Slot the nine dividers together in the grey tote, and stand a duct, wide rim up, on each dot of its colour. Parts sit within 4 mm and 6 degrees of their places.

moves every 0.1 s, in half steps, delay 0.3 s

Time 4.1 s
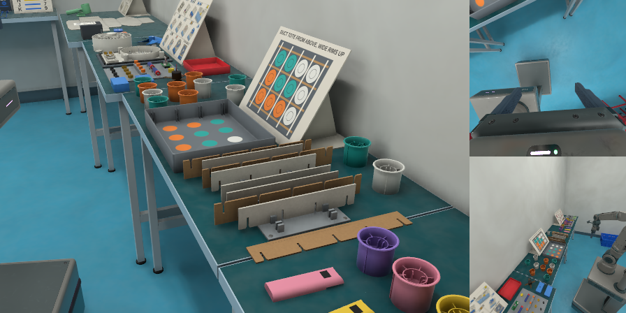C525 R383537467500600500511500401110e310451507

hold
B504500500
B513500500
B527500500
B540500500
B551500500
B559500500
B564500500
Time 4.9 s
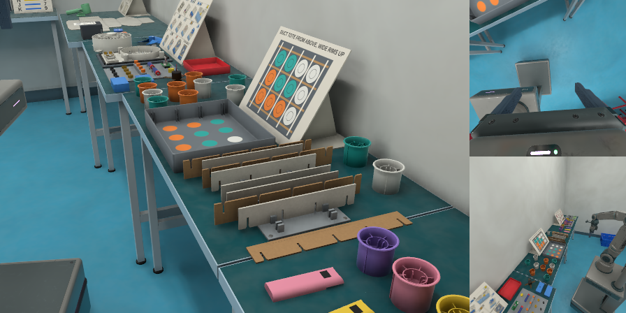C525 R390537467500600500511500401110e315451508

B566500500
B564500499
B559500499
B551500500
B540500500
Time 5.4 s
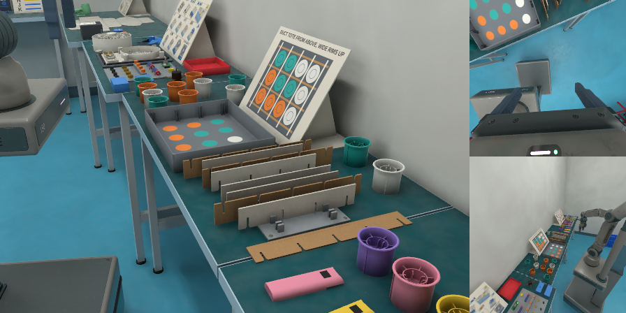C525 R422537471500600500511500401110e345451511

B527500500
B514500500
hold
hold
hold
